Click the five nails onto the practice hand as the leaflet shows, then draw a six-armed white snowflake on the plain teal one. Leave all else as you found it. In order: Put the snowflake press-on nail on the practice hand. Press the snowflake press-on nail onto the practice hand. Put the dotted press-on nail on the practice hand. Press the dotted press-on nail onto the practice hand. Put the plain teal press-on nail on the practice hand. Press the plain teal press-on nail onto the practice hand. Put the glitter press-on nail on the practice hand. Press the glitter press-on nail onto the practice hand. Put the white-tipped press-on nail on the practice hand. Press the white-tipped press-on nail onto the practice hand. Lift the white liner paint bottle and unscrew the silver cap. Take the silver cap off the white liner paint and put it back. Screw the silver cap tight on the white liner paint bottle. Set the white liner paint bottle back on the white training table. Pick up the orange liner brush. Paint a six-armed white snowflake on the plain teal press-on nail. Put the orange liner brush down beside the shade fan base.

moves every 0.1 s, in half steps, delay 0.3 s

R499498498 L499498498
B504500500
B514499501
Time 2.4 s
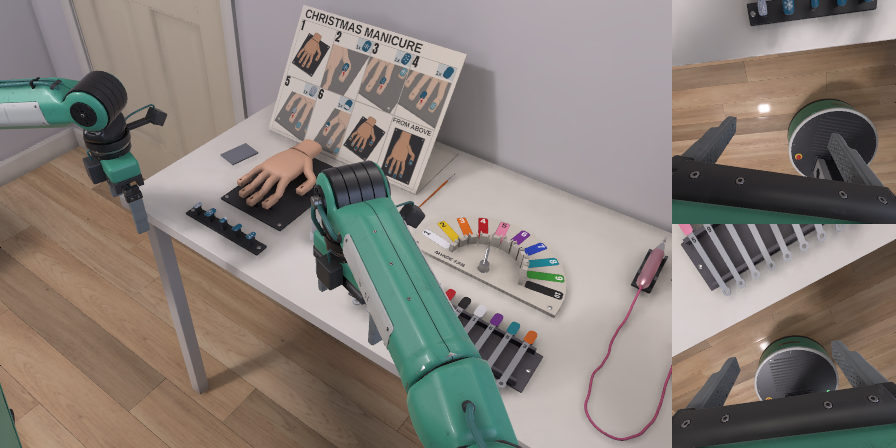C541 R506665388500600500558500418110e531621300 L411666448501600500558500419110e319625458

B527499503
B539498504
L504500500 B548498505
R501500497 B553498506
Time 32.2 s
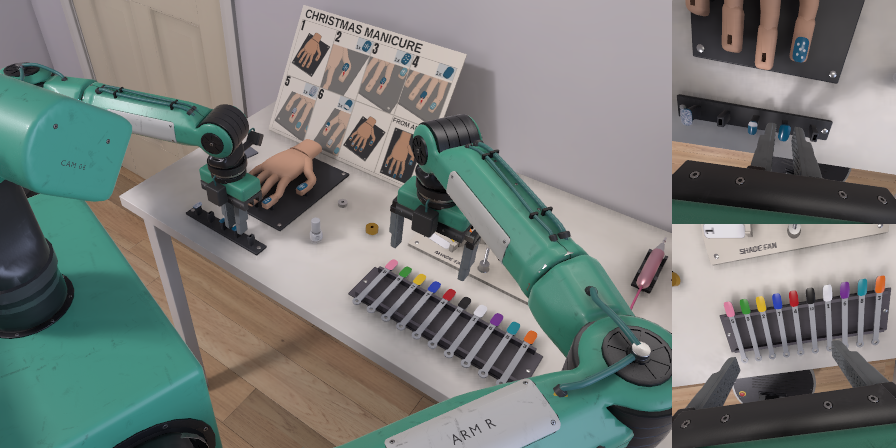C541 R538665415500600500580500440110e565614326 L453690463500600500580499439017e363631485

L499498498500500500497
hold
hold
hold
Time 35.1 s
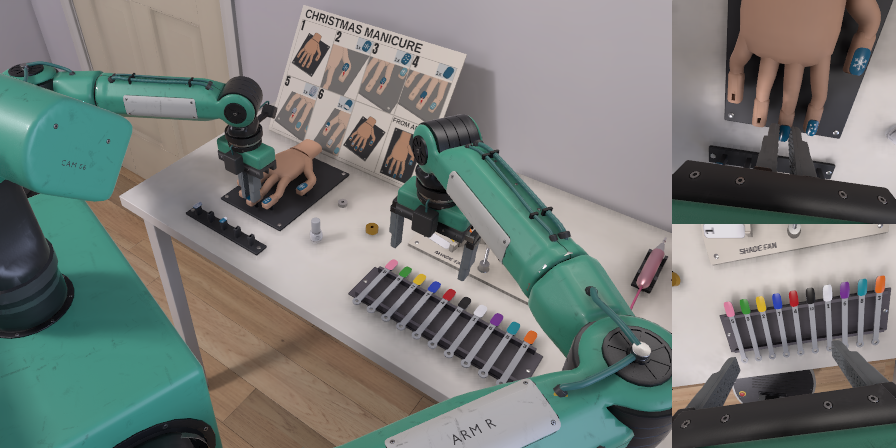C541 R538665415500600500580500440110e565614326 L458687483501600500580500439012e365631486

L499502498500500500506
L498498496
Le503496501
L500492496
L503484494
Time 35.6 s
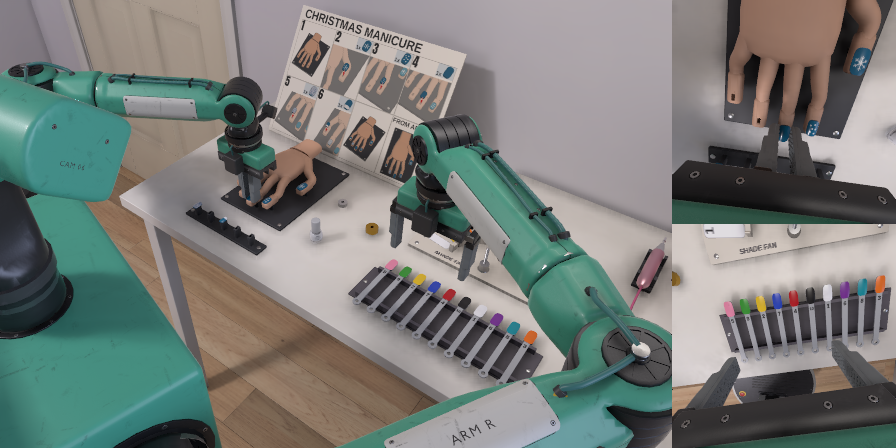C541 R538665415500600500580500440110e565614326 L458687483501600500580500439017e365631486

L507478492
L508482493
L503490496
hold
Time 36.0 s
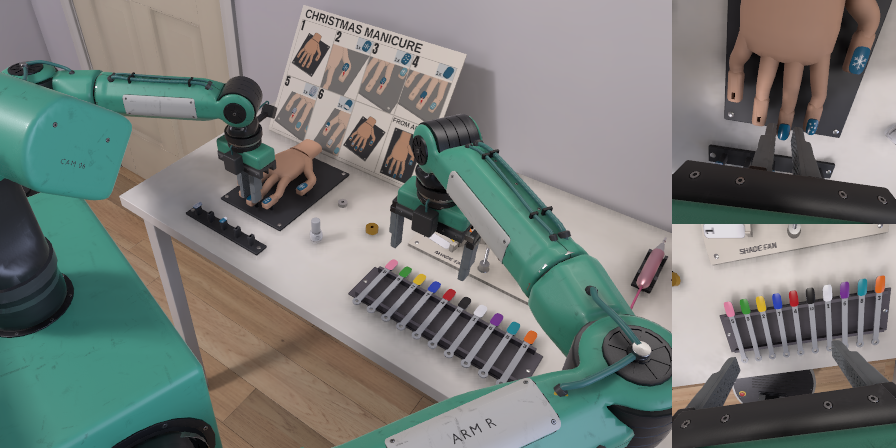C541 R538665415500600500580500440110e565614326 L458687483501600500580500439018e365631486

L499498498500500500497
L501498497500500500496
hold
L499498498500500500497
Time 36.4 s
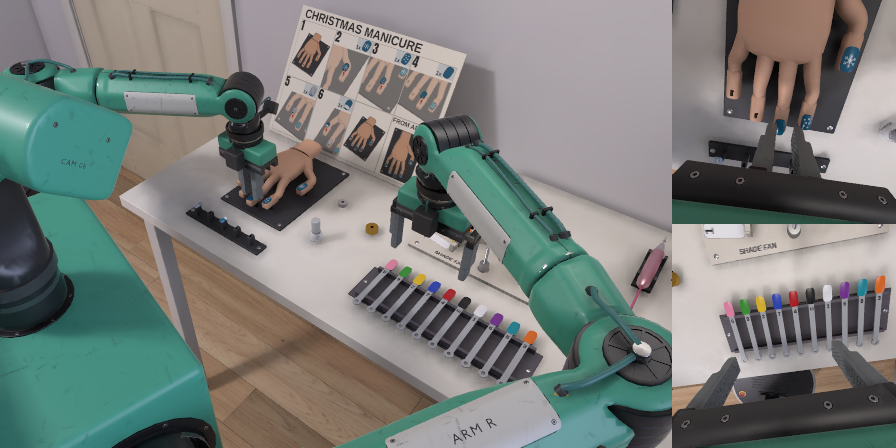C541 R538665415500600500580500440110e565614326 L459684482501600500580500439018e366630486

hold
L499498498500500500497
hold
L501496497500500500497
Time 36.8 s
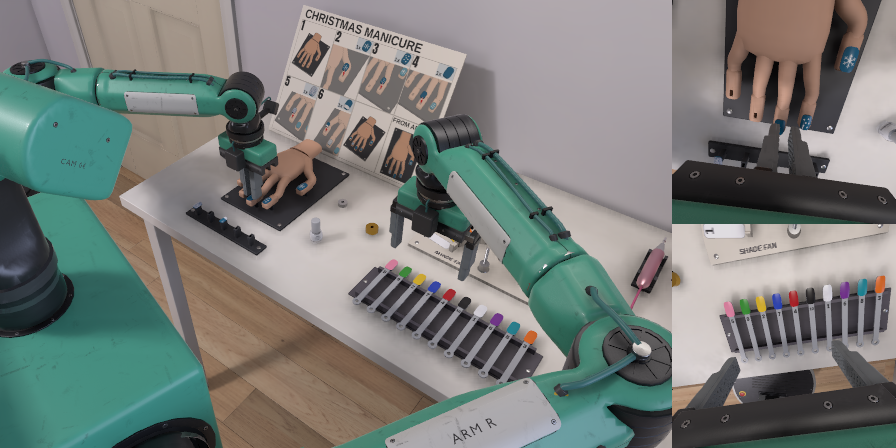C541 R538665415500600500580500440110e565614326 L459684482501600500580499439011e366630486

hold
L499498498502500499506
hold
hold
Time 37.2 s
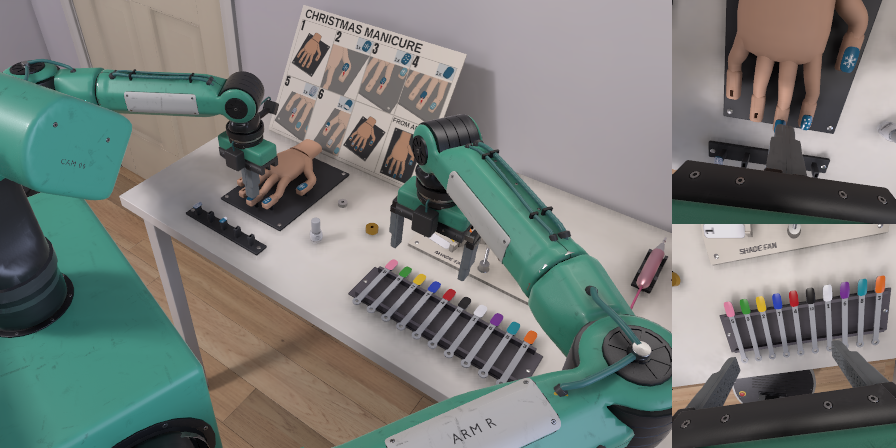C541 R538665415500600500580500440110e565614326 L459684482501600500580499439000e366630486

hold
L501506497
L501516497
L499522498
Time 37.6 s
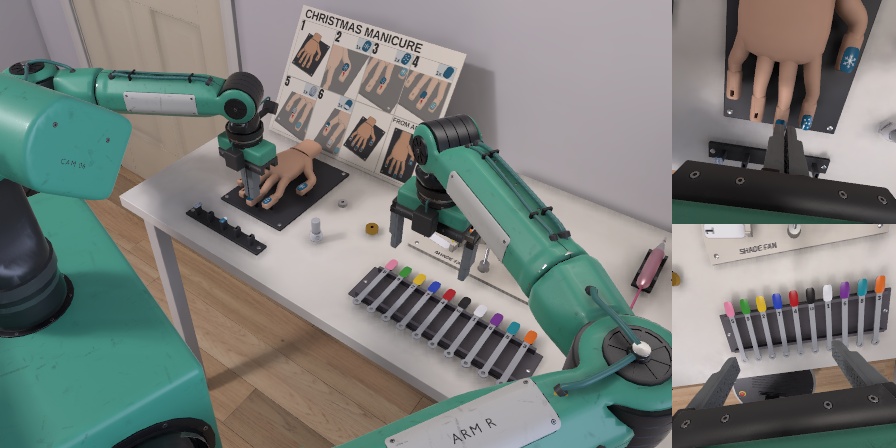C541 R538665415500600500580500440110e565614326 L459684482501600500580499439002e366630486

L498520496
L498520496
L498518496499500503500
L498510496
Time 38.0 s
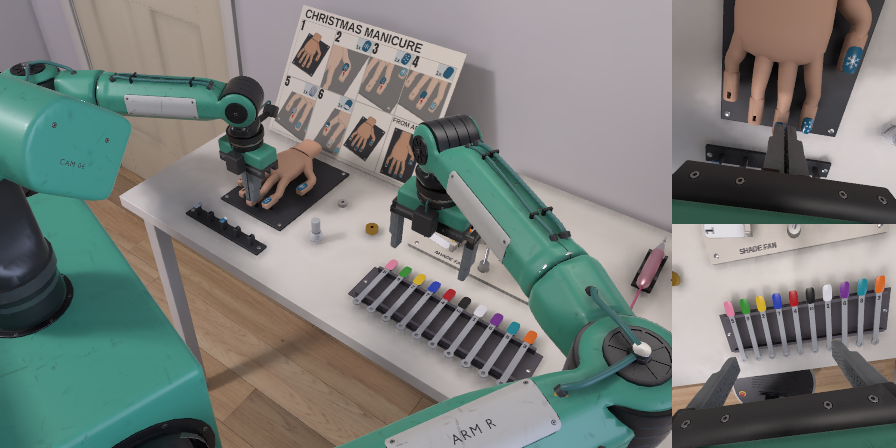C541 R538664415500600500580500440110e565614326 L459686482501600501580499439002e366631486

L498504496
L498502496
hold
hold
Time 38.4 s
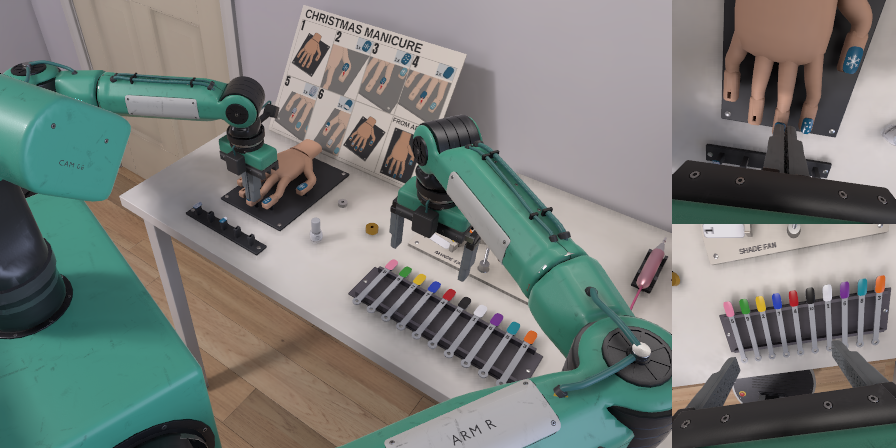C541 R538665415500600500580500440110e565614326 L459687482500600501580500439002e366631486

hold
hold
L494482497500500500520
L479464495
L443466492
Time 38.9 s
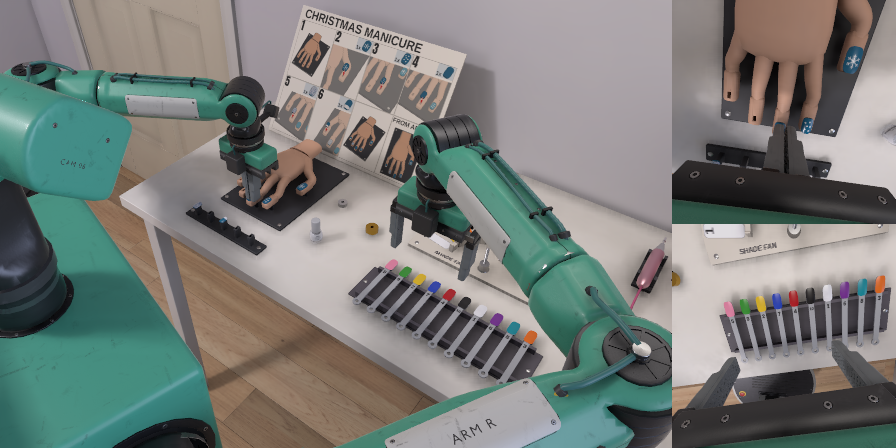C541 R538665415500600500580500440110e565614326 L459686482500600501580500439002e366631486

L407482489
L390494487
L395502487
L424512489498500501500
